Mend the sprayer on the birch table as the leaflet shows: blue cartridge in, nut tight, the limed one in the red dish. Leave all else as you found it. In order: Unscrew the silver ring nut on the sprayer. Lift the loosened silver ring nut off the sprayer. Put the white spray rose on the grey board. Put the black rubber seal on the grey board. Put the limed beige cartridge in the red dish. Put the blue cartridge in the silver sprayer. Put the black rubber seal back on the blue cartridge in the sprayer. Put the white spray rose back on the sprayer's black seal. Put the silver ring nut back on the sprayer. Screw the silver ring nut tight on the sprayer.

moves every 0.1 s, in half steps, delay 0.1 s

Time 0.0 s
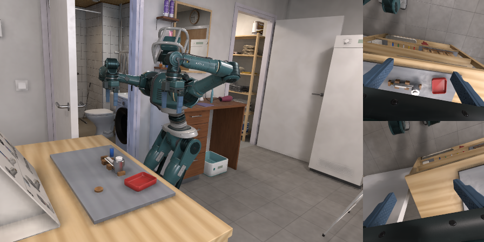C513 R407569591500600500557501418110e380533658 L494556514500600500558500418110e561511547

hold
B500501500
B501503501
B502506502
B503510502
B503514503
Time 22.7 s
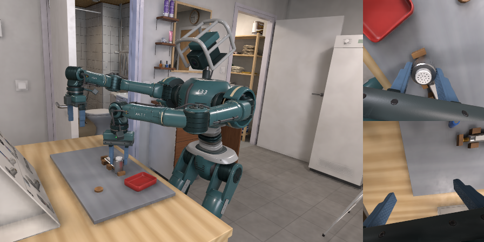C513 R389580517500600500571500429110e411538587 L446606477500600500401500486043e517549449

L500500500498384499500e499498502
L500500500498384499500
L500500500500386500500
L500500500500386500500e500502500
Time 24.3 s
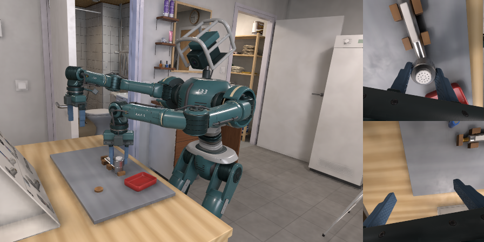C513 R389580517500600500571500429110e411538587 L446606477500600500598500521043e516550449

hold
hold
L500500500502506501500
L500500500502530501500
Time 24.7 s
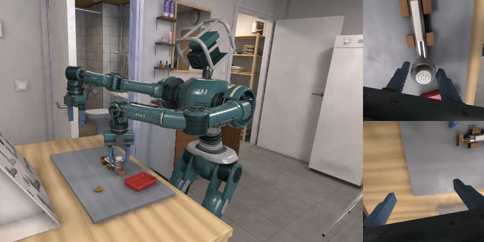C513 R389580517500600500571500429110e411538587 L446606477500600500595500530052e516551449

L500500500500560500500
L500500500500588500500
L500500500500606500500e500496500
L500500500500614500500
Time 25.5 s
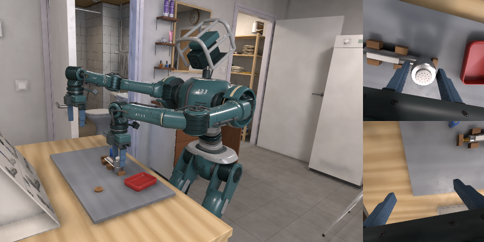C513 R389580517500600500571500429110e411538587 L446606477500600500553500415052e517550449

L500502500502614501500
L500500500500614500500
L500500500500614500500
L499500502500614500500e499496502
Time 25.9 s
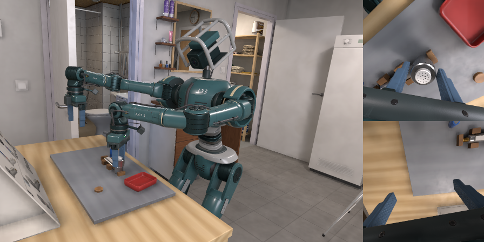C513 R389580517500600500571500429110e411538587 L446606477500600500472500404052e517549449

L500500500500614500500
L500500500502616501500
L500500500502616501500e501498498
L500500500500614500500
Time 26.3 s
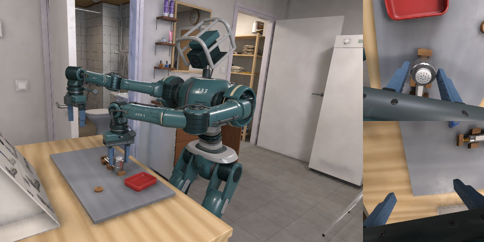C513 R389580517500600500571500429110e411537587 L446606477500600501410500456052e516549449

L500498500499614502500
L500500500500616500500e500496500
L500500500502616501500
L500500500502614501500
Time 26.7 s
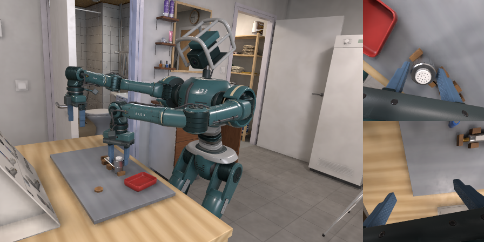C513 R389580517500600500571500429110e411537587 L446606477500600500407500537052e516549449

L500500500502612501500e501494498
L500500500499598502500
L500500500499578502500
L500500500500546500500
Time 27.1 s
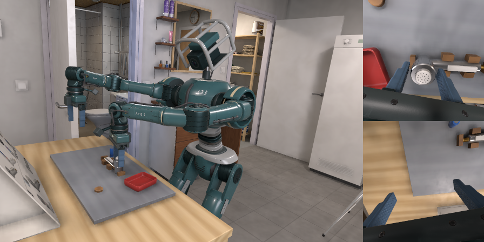C513 R389580517500600500571500429110e411538587 L446606477500600500457500590052e516548449

hold
L500500500500502500500
L500500500500500500460
L500500500500500500460
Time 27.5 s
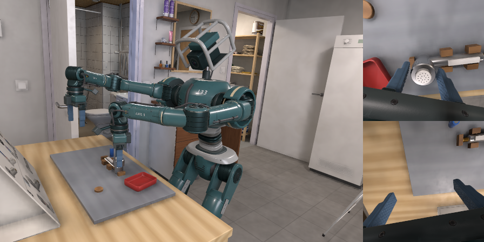C513 R389580517500600500571500429110e411538587 L446606477500600500470500595052e516548449

L500500500500500500460
L500500500500500500490
L500500500500500500490
L500500500500500500490
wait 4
L500500500500480500500
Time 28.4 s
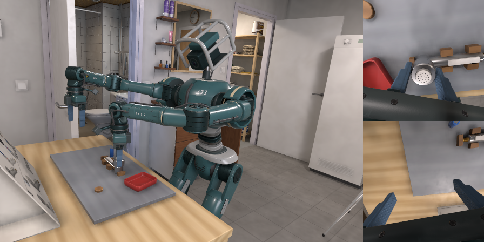C513 R389580517500600500571500429110e411538587 L446606477500600500470500595043e516548449

L500500500500456500500
L500500500500424500500
L500500500500400500500e500500500
L500500500500388500500
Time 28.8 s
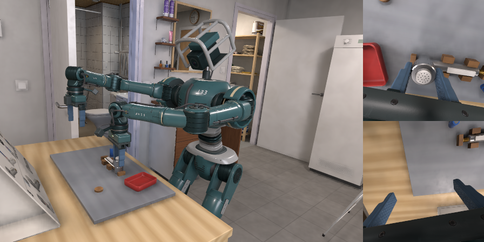C513 R389580517500600500571500429110e411538587 L446606477500600500435500576043e517549449

L500500500500384500500
L500500500500384500500e497496500
L500500500501384498500
L500500500500386497500
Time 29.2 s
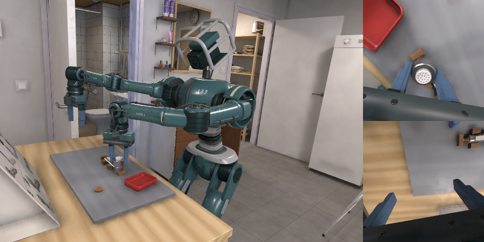C513 R389580517500600500571500429110e411538587 L446606477499600500400499503043e517548449

L500500500498386499500
L500500500500386500500
L500500500500386500500e500500500
L500500500501384498500
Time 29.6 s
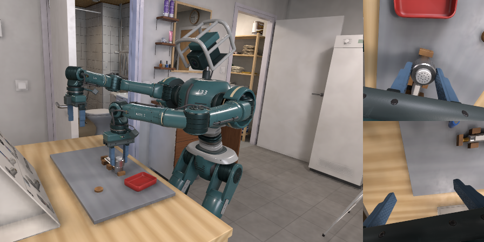C513 R389580517500600500571500429110e411538587 L446606477500600500430500429043e517549449

L500500500500384500500
L500500500500384500500e500502500
L500500500501386498500
L500500500501386498500
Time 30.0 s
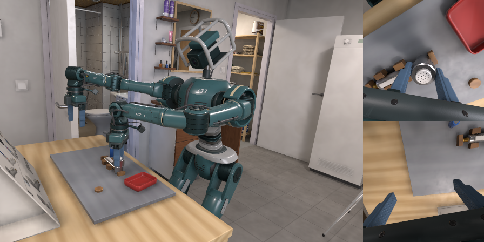C513 R389580517500600500571500429110e411537587 L446606477500600500506500400043e517549449

L500500500500386500500e501498498
L500500500500384500500
L500500500500384500500
L500500500500384500500
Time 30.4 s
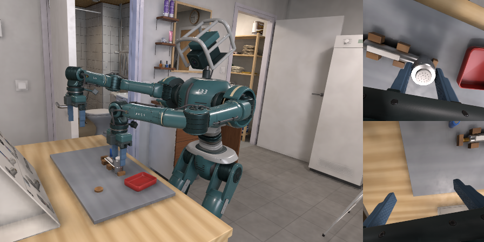C513 R389580517500600500571500429110e411538587 L446606477500600500578500437043e517549449

L500500500500386500500e500502500
L500500500500386500500
L500500500500390500500
L500500500500412500500e500502500
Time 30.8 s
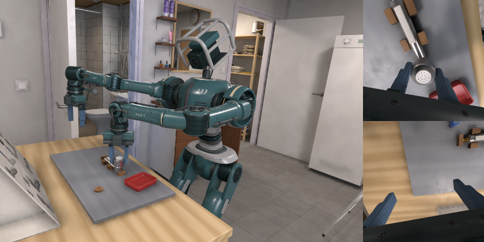C513 R389580517500600500571500429110e411538587 L446605477500600500599500515043e517550449

L500500500500438500515
L500500500500468500509
L500500500500488500500
hold
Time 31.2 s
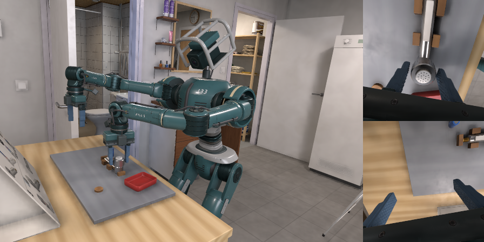C513 R389580517500600500571500429110e411538587 L446605477500600500586500551052e516551449

L500500500500506500500
L500500500502532501500
L500500500502560501500
L500500500500586500500e500494500
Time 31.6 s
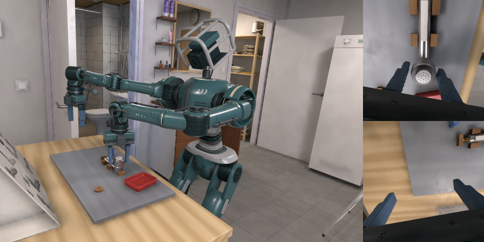C513 R389580517500600500571500429110e411538587 L446605477500600500592500538052e517551449

L500500500500604500500
L500500500500614500500
L500500500500614500500e500496500
L500500500500616500500
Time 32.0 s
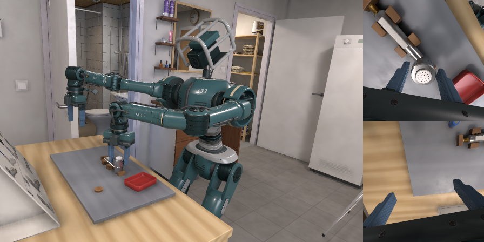C513 R389580517500600500571500429110e411537587 L446606477500600500594500465052e517550449

L500500500500616500500
L500500500500614500500e500496500
L500500500502616501500
L500500500502616501500
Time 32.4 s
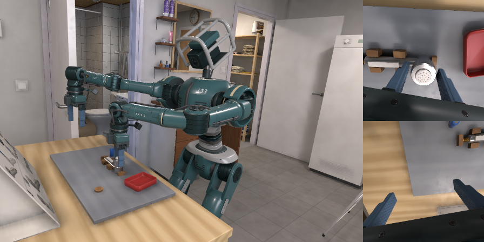C513 R389580517500600500571500429110e411537587 L446605477500600500537500407052e517550449

L500500500500614500500e500496500
L500500500500616500500
L499500502500616500500
L500500500500614500500e500494500
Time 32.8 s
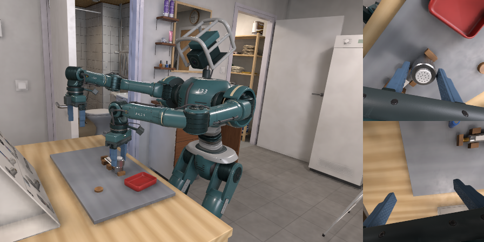C513 R389580517500600500571500429110e411537587 L446606477500600500455500410052e517549449

L500500500500614500500
L498500499502614501500
L500500500502614501500
L500500500499614502500e501492498
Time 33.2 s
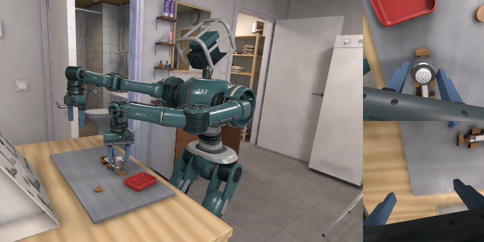C513 R389580517500600500571500429110e411538587 L446606477500600501404500472052e516549449

L500500500499616502500
L500500500500614500500
L500500500500610500500
L500500500500598500500e499498502
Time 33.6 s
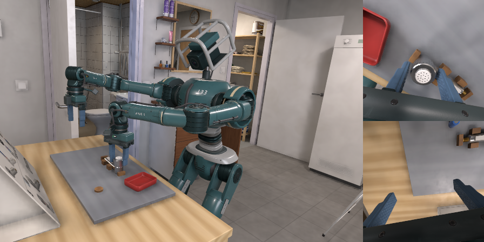C513 R389580517500600500571500429110e411538587 L446606477500600500415500552052e516548449

L500500500500580500500
L500500500502546501500
hold
L500500500500502500500
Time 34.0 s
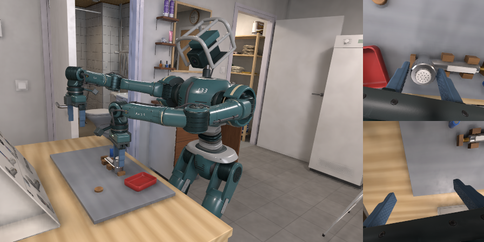C513 R389580517500600500571500429110e411537587 L446606477500600500448500586052e516548449

L500500500500500500460
L500500500500500500460
L500500500500500500460
L500500500500500500490
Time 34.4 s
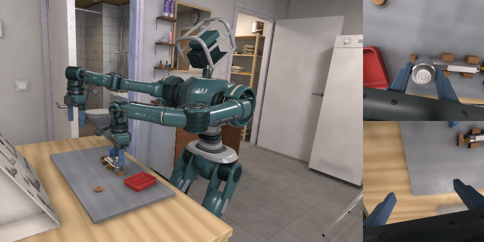C513 R389580517500600500571500429110e411537587 L446606477500600500449500586044e517548449

L500500500500500500490
L500500500500500500490
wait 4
L500500500500480500500
L500500500500454500500
L500500500500424500500e501496498
L500500500498400499500
